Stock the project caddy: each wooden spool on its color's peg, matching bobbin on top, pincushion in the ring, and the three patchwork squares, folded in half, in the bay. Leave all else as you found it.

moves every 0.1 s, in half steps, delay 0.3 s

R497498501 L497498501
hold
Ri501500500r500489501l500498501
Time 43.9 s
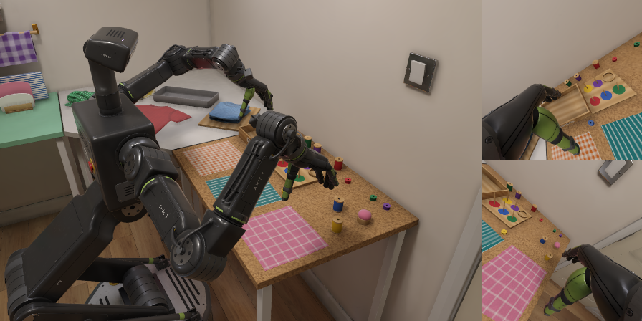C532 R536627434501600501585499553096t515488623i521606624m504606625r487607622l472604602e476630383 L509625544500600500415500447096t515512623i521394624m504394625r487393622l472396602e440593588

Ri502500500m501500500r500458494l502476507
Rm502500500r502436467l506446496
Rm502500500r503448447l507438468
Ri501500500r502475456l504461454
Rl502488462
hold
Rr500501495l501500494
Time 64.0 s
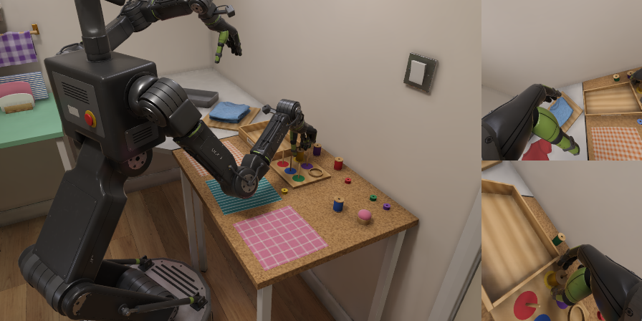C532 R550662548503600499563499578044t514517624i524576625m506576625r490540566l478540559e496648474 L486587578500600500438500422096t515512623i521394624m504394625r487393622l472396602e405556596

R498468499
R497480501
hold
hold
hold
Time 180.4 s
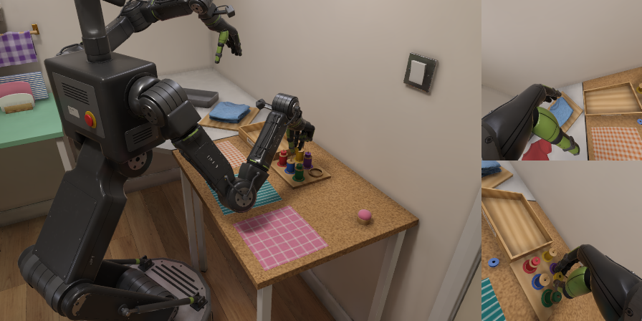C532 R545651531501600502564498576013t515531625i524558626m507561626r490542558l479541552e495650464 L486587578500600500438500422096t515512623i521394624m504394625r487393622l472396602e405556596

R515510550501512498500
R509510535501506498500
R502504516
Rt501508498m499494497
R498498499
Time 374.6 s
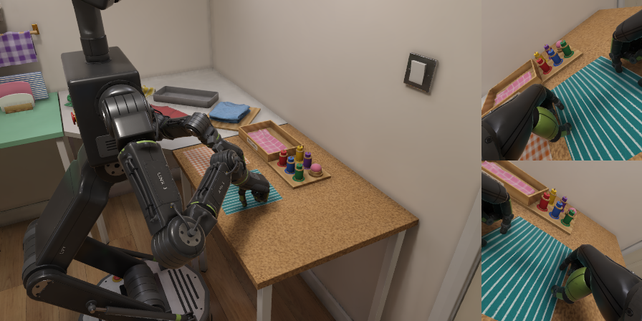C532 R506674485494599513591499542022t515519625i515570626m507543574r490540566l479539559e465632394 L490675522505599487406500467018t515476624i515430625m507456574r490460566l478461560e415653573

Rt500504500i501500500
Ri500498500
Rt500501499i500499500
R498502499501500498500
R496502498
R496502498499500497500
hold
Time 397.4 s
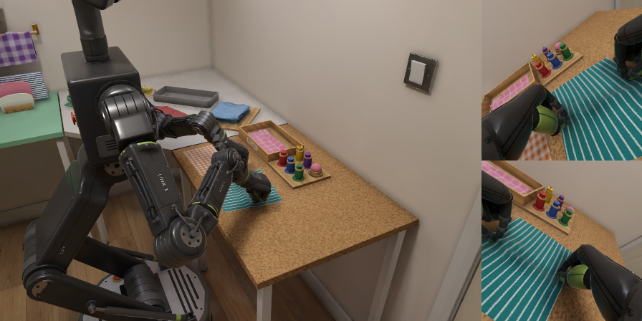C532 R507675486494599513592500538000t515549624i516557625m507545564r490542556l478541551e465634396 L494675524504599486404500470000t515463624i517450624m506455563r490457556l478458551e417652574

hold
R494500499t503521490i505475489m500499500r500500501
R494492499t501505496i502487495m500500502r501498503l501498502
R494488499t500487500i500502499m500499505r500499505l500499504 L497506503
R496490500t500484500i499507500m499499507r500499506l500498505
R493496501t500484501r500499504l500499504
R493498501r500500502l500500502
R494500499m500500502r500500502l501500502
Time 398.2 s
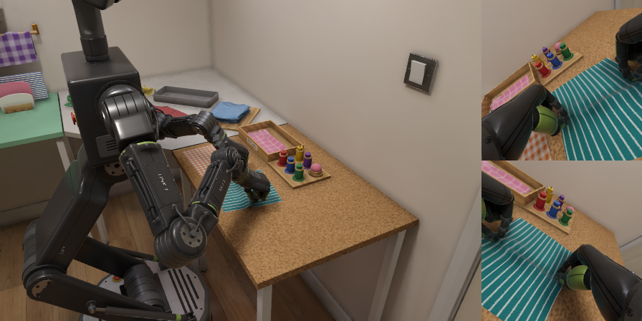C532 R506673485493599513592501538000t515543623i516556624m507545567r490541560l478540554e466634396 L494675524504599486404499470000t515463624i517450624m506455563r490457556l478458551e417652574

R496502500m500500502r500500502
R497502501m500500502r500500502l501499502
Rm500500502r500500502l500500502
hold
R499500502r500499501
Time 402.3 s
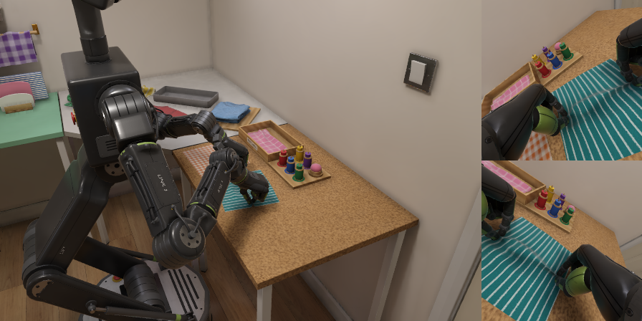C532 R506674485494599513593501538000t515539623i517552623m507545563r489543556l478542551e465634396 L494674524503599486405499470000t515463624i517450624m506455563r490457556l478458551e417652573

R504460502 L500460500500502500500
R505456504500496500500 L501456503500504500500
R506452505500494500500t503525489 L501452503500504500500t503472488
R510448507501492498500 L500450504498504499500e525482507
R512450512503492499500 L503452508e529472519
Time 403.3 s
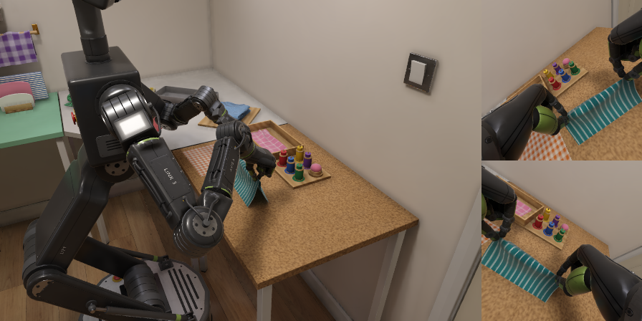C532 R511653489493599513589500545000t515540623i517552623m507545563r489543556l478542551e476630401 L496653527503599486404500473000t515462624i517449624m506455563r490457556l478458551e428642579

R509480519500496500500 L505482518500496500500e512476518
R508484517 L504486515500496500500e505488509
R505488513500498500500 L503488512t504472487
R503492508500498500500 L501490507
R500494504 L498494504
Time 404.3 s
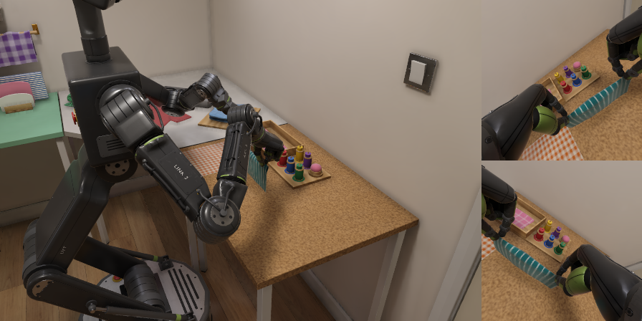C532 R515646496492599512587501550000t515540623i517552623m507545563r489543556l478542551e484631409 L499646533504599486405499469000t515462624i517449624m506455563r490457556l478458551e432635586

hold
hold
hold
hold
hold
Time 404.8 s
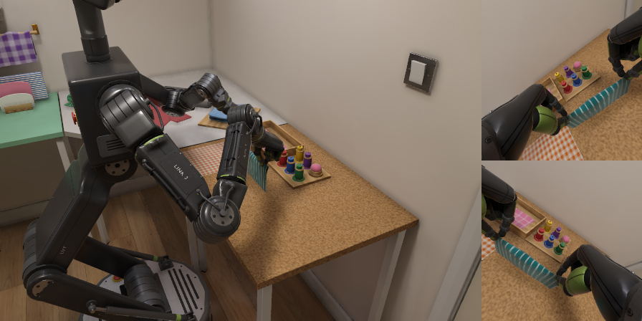C532 R515646496492599512587501550000t515540623i517552623m507545563r489543556l478542551e484631409 L499646533504599486405499468000t515462624i517449624m506455563r490457556l478458551e432635586

hold
hold
hold
hold
hold
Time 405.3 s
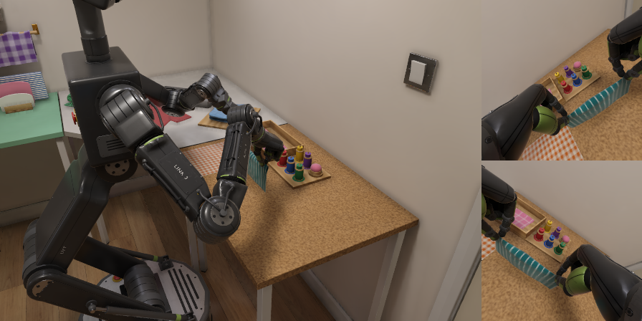C532 R515646496492599512587501550000t515540623i517552623m507545563r489543556l478542551e484631409 L499646533504599486405499468000t515462624i517449624m506455563r490457556l478458551e432635586

hold
hold
hold
hold
hold
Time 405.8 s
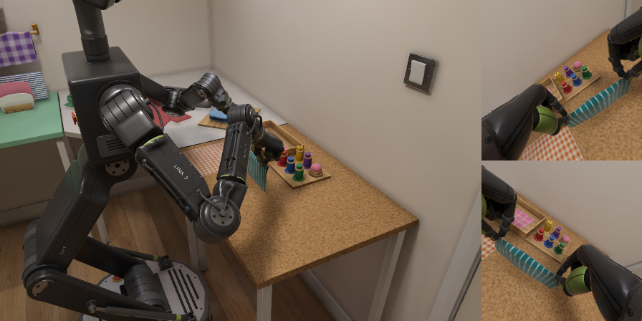C532 R515646496492599512587501550000t515540623i517552623m507545563r489543556l478542551e484631409 L499646533504599486405499469000t515462624i517449624m506455563r490457556l478458551e432635586

hold
hold
hold
hold
hold
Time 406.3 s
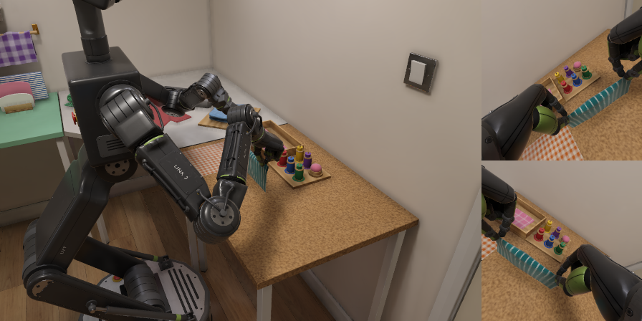C532 R515646496492599512587501550000t515540623i517552623m507545563r489543556l478542551e484631409 L498646533504599486405499469000t515462624i517449624m506455563r490457556l478458551e432635586

hold
hold
hold
hold
hold
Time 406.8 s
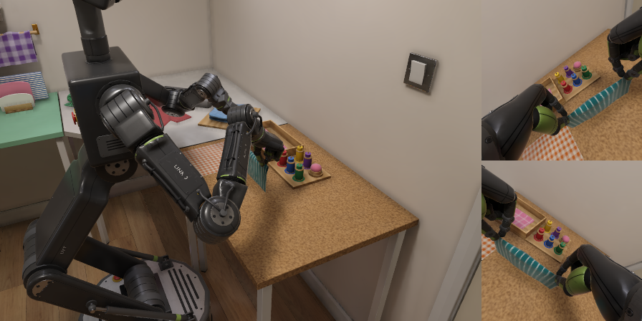C532 R515646496492599512587501550000t515540623i517552623m507545563r489543556l478542551e484631409 L498646533504599486405499469000t515463624i517449624m506455563r490457556l478458551e432635586

hold
hold
hold
hold
hold
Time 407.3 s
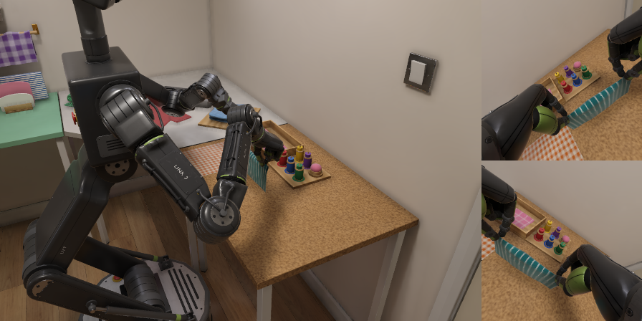C532 R515646496492599512587501550000t515540623i517552623m507545563r489543556l478542551e484631409 L498646533504599486405499468000t515463624i517449624m506455563r490457556l478458551e432635586

hold
hold
hold
hold
hold
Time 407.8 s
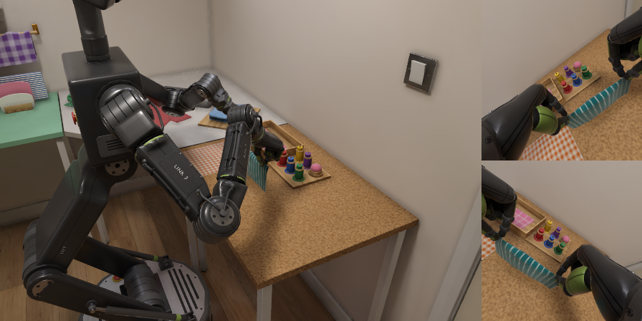C532 R515646496492599512587501550000t515540623i517552623m507545563r489543556l478542551e484631409 L498646533504599486405499469000t515463624i517449624m506455563r490457556l478458551e432635586

hold
hold
hold
hold
hold
hold
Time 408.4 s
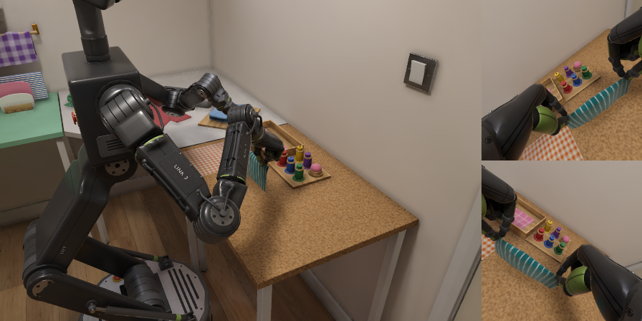C532 R515646496492599512587501550000t515540623i517552623m507545563r489543556l478542551e484631409 L498646533504599486405499469000t515463624i517449624m506455563r490457556l478458551e432635586

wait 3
R498498505 L498498505
R495498511 L495498511
R495498517 L495498517
R495496522 L493496521
R492496527 L492496527
R492496532 L491498531
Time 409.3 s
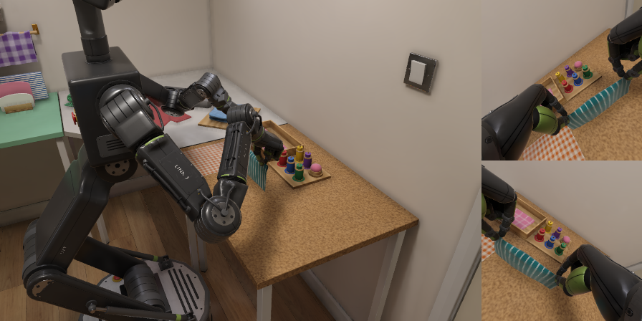C532 R515646498492599513587501550000t515540623i517552623m507545563r489543556l478542551e484632412 L498646535504599486405499469000t515463624i517449624m506455563r490457556l478458551e431635587

R490496537501498498500 L491498535
R490496542 L490496542500498500500
R488496547 L488496547
R488496552 L486496551
R488496556500498500500 L485496554
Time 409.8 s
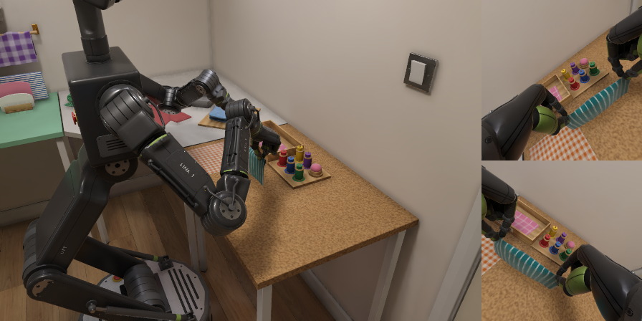C532 R513646507492599513586500551000t515540623i517552623m507545563r489543556l478542551e487635421 L496646544504599486405499468000t515463624i517449624m506455563r490457556l478458551e426634593

R488494556 L486496555498498499500
R486494555 L486496555e462488536
R486496555501498498500 L486496555500498500500
R488496556 L486494555
R488496556 L486496555501498498500
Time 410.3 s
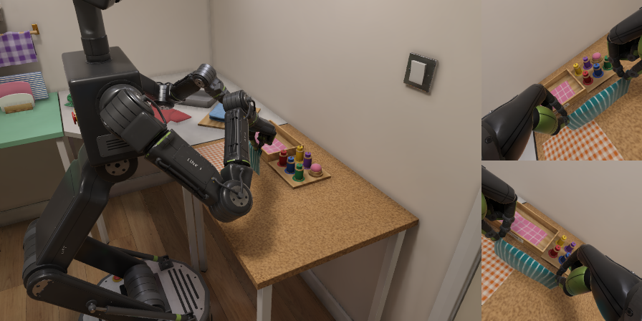C532 R510645522492599512586500552000t515540623i517552623m507545563r489543556l478542551e491637437 L493645558504599486406499467000t515463624i517450624m506455563r490457556l478458551e416633602

R489496554 L488498556
R492498553 L491498555
R495500555 L493500556
R499500556 L495502555
R501502553 L501504553
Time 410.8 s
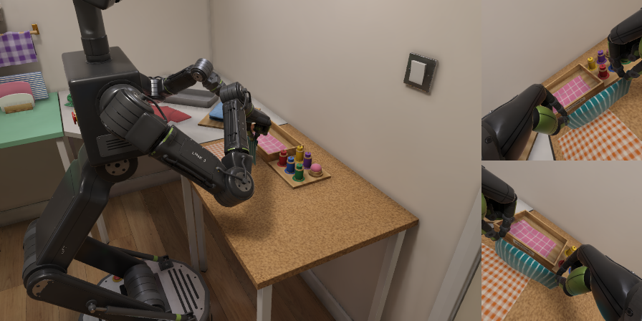C532 R508645537493599512585500552000t515540623i517552623m507545563r489543556l478542551e492637452 L490645573505599486406500466000t515463624i517450624m506455563r490457556l478458551e406630609

R507504549 L507504549499498502500
R520510539499498502500e505486528 L519508541
R533514530 L532514532499500502500
R542516523501500503500 L542518523498502504500
R546520520500502504500 L546520520498500504500
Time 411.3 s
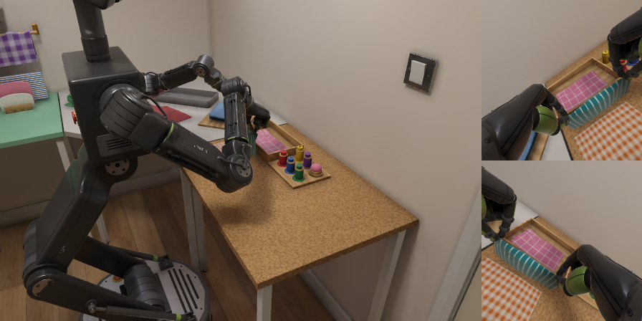C532 R510647552492599512585501553000t515540623i517552623m507545563r489543556l478542551e492635464 L492647588505599486406499465000t515463624i517450624m506455563r490457556l478458551e401627613

R546522520498500504500 L546522518500500504500
R544524520498500504500 L545524518500500504500
R545524518 L544524520498500504500
R545522518501500503500 L542524519498500504500
R544522520498500504500 L542522519498500504500
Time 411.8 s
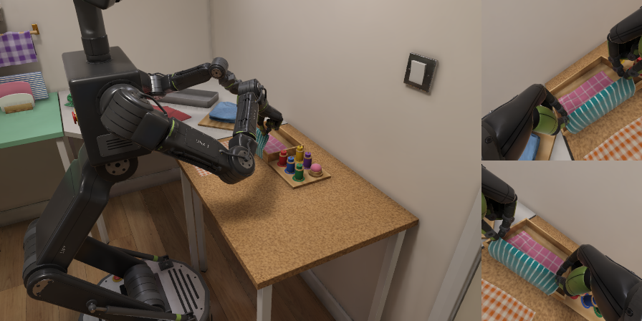C532 R522653558488599510585505553000t515540623i517552623m507545563r489543556l478542551e493631470 L504653594500599484406494466000t515463624i517450624m506455563r490457556l478458551e410627609

R542520519498500505500 L540520518498500504500
R537518516498500505500 L537520514498500504500
R532518512498502504500 L532520512498498504500
R525518509499502502500 L524518511498498504500
R517518505499500502500 L516518507
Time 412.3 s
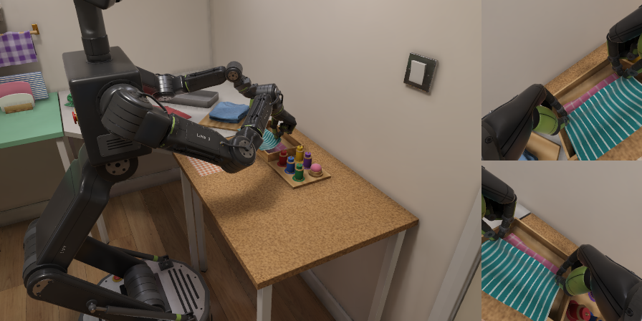C532 R534660564483598507584511553000t515540623i517552623m507545563r489543556l478542551e493627477 L516660600495598481406489466000t515463624i517450624m506455563r490457556l478458551e420626605

R512518503 L512518503
R507516503502500501500 L507516503502500501500
R504512500 L504512500
R503508499500500500500 L504506500500500500500
R501504498
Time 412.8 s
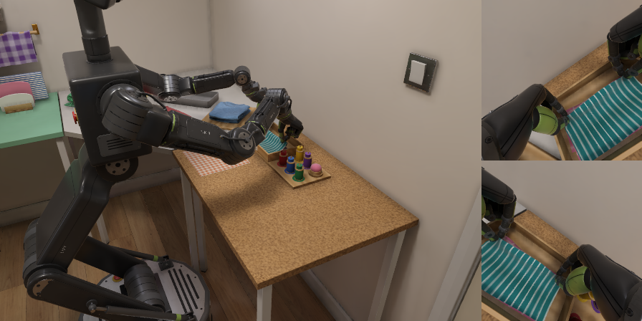C532 R539665566481598507584513552000t515540623i517552623m507545563r489543556l478542551e493624481 L520666603493598480407487466000t515463624i517450624m506455563r490457556l478458551e425625602

hold
R499498497 L499498497
hold
hold
hold
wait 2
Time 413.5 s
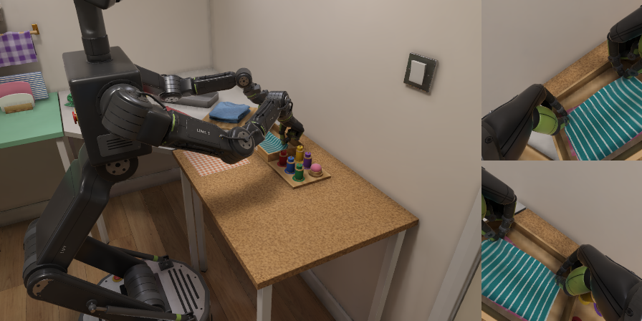C532 R539667567481598507584513552000t515540623i517552623m507545563r489543556l478542551e492624482 L521667603493598480407486466000t515463624i517450624m506455563r490457556l478458551e426625601

R498496495 L498496495
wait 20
Rt503522490i503480490r500500501 Lt503473488i504522489
R501498498t502512495i501490495m500499503r500500503l501498502 L501498498t502484494i502511495m500501503r500502502l501501503
Rt501497500i499505500m500499504r501497505l501497504 Lt500500499i499494500m500501507r500501504
R501496498t500489502i498512502m500500507r501498508l501498507 L501496498t500507500i498486501r500502506l501502507
Rt500488502i498513502m500500505 Lt500509500i498485501l500501504
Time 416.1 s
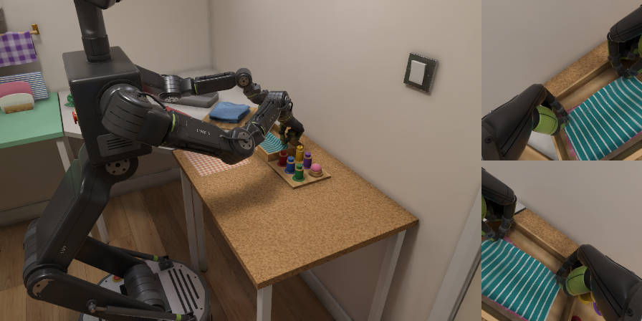C532 R539667566481598507584513552000t515540623i517552624m507545563r490543557l478542552e493624482 L521667602493598480407486466000t515463624i517450624m506456563r490457557l478459551e426625601

R499494497r500500504l500500504 L499494497m500500502r500500502
R499492497t500497500i499503500m500500502r500500502 L499492497t500504500i500497500m500500502r500500502l500500502
R499488497m499500502 L499488497t500501500m500500502r500500502
R499482497i500499500 L498482499i500501500m500500502
R497476497m500500502 L496476498m500500502r500500502l500500501
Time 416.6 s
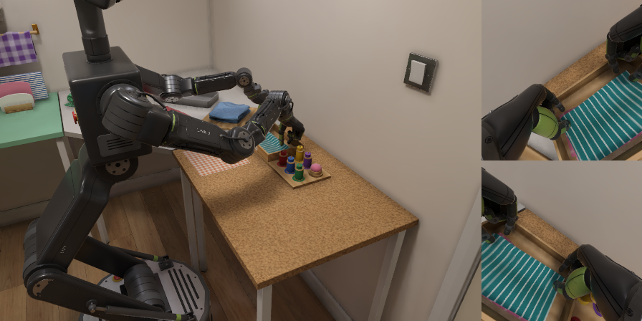C532 R540666566481598507584513552011t515529625i515565625m507544570r490541565l478539559e493624482 L522666602493598480407486466011t515471624i515435625m507456571r490459563l479461557e427625601

R495470496m500500502 L495468496m500500502
R494466495 L494464495
R492466494499500502500 L494466495r500501501
R491470496m500500501 L492470494
R494482495 L494482495
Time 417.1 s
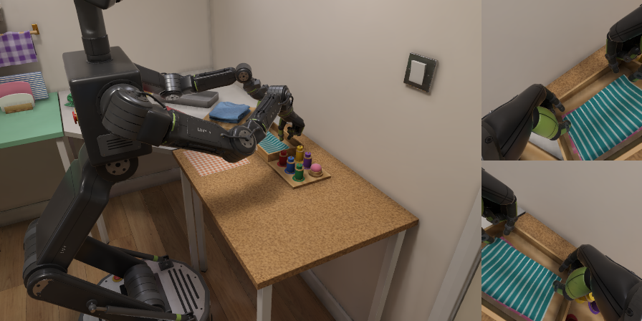C532 R539660566481598507584513552010t515529624i515565625m506544573r491541565l478539559e494623481 L521660602493598480407487466010t515471624i515435625m507457574r490459565l478461559e426623602

R497492497
L499498497
hold
R497498497 L497498497
R490498493501500498500 L490498493e495496506
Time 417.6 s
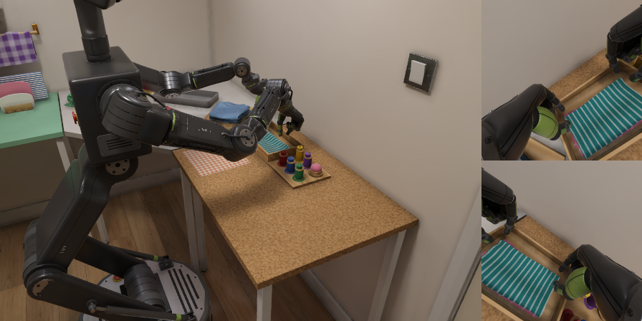C532 R538656566480598507584514552010t515529624i515565625m506544574r491541565l478539559e494622481 L520656602493598480407486466010t515471624i515435625m507456574r490460566l478461559e426622603

R483498490 L483496490
R472498485501502498500e503514479 L473494486501498498500
R464498482502502496500 L464498482502498496500
R455498478502502496500 L456498480502498496500
R448498475502502496500 L449496477502498496500
R439498471502502496500 L439496471503498497500
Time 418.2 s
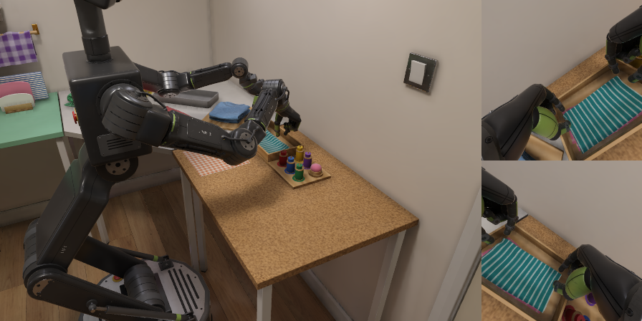C532 R534656564482598507585512552010t515529624i515565625m506544574r491541565l478539559e495625476 L516656600494598481407487465010t515471624i515435625m507456574r490460566l478461559e420624606

R432498465502502496500 L431498467504498495500
R427498463502502495500 L428498466502498495500
R424500464501504494500 L424498464502498495500
R424504464500502496500 L424502464503498497500
R424508464502500496500 L426508465502498496500
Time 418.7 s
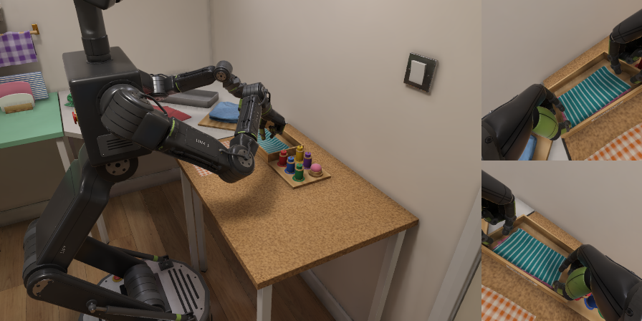C532 R518656556486599510586507550010t515529624i515565625m506544574r491541565l478539559e491635467 L500656593499599484407493463010t515471624i515435625m507456574r490460566l478461559e405629610

R429518464502500496500e479526469 L428516466502498496500
R431524467e479524469 L430522466501498498500
R435528469501498498500 L431526467501498498500
R439530471 L436528472501498498500
R448530475500498500500 L446530474502498501500
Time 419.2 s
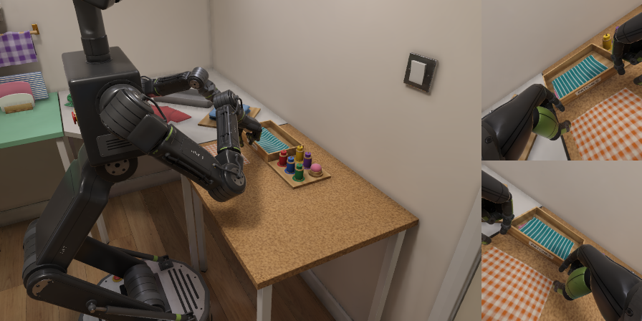C532 R498659547491599512587502549010t515529624i515565625m506544574r491541565l478539559e485643458 L480659583504599486408498461010t515471624i515435625m507456574r490460566l478461559e387631612

R459530479500498500500 L457530479
R471530483 L468530484e470498500
R479528488 L475528487500500500500e476498500
R486524492 L484522491e484500497
R490516493 L488518492
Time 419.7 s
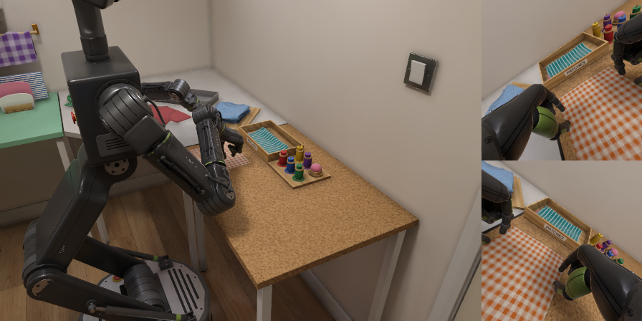C532 R484667540492599512586501550010t515529624i515565625m506544574r491541565l478539559e478649451 L465667577504599487409499459010t515471624i515435625m507456574r490460566l478461559e374631611

R495508496
R499502497
L501498498
R499498497
hold
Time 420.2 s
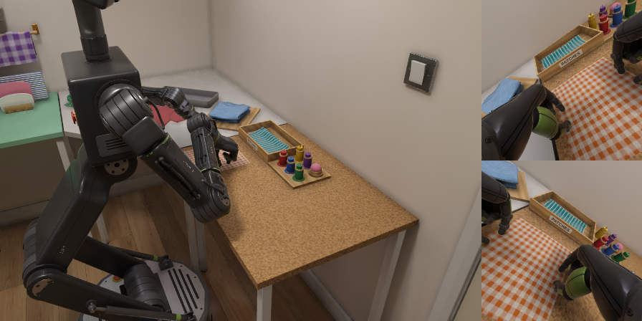C532 R481672539492599512586501550010t515529624i515565625m506544574r491541565l478539559e476651449 L462672575504599487409499459010t515471624i515435625m507456574r490460566l478461559e371631611

hold
hold
hold
R501498498
L501498498
R501500498
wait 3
R501502498 L499504497
R500512500 L501514498
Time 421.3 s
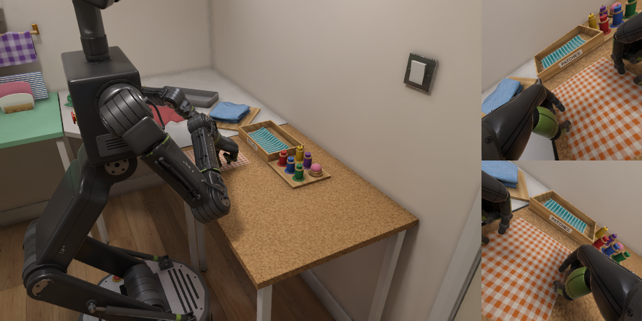C532 R481673539492599512586501550010t515529624i515565625m506544574r491541565l478539559e476651449 L462672575504599487409499459010t515471624i515435625m507456574r490460566l478461559e371631611

R498520499 L502520496
R498522499 L500522496
R496524498 L498524495t500498500
R496522498 L497520497t501492499i501505499m500500499r500500499l501500499
R499518497 L498516499499500502500t502486497i502513497m500500497r500500497l501500497
R499516497t500505499i501495499m500500499 L500514500t503481494i503518494
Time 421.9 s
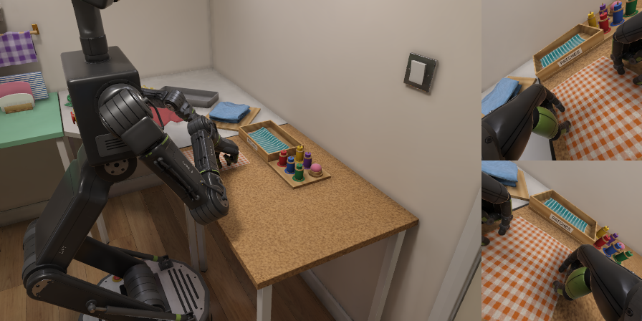C532 R481675539493599513587500550010t515529624i515564625m506544574r491541565l478539559e476651448 L462674575506599487409500459010t514471624i515436625m507456574r490460566l478461559e371632610

R499514497t501509498i502491498m500500497r500500497l501500497 L501512503t503483495i502513496m500500497r500500497
Rt501512497i502488497 Lt500506502i498489503m500500502r500500502l500500502
Rm500500497 Lt500513503r500500502l500500502
Rt500503499i501493498m500500497r499500497l501501498 L500508500t499514503
Rt500498501i500499500m500500497l500501498 Lt499514503i499491502m499500502r500500501l500500502
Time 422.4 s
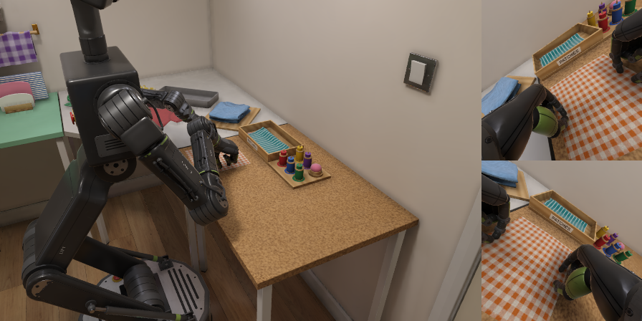C532 R482675539493599513587499550004t516535623i516562625m506544572r491541564l479539558e476651448 L462675575505599487409499459000t516461621i517449621m507456570r490460563l479461556e371632610

Rt499496502i499501501m500500497r500500497l500500498 Lt499514503i499490502
Rt499495502i499502501m500500497r500501498l500501498 Lt499515504i499490503
Ri499503501l500500499 Lt499516504i498489503
Rm500500501r500501501l500500501 Lt499517503i498489502
Rt499495501r500500502l500499502 Lt499518503i498489502
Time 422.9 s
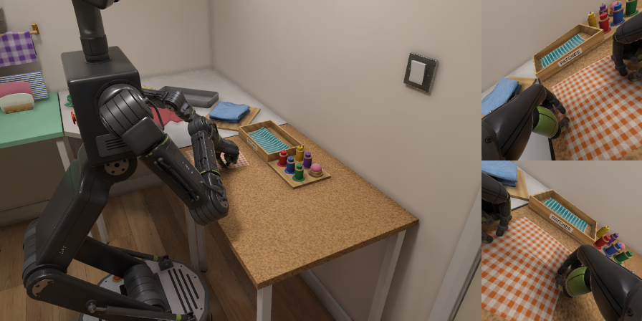C532 R482675540493599513586500550000t516539622i516557624m506544568r490540560l479540554e476651448 L463675575506599487409500459002t516465623i516441624m506456574r490460566l479461560e371632610

Rm500500503r500500503l501499503 Lt498518502i498490502
Rm500500503 Lt498519502i498489502
Rt500503499i501495499 L495506498t498520501i498489501
Rt501513496i502486496m500500499r500500499l500501499 L495496498t498520501i498488501
R497510497t502522491i504478490m500500497r500500497l500501498 L500492500
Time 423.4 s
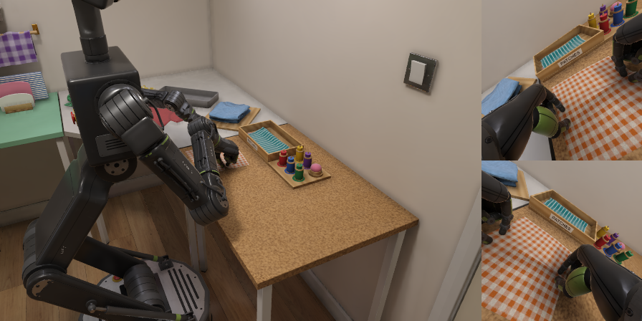C532 R482675539493599513586500550000t516538622i516558624m507544569r490541562l479539556e476651448 L463674575506599487409500459007t516469624i515437625m506456575r490460566l479461560e371632610

R495508496t502519492 L505492502t500501500
Ri504480490m500500497r500500497l500501498 L508494501t501489499i500505499
R495506498m500500497r500501497l500501498 L508498501t501486499i501508499
Rt501519491i503479490m500500497l500501498 L506500501t501489499
Rm500500497r500501498l500501498 L504502500
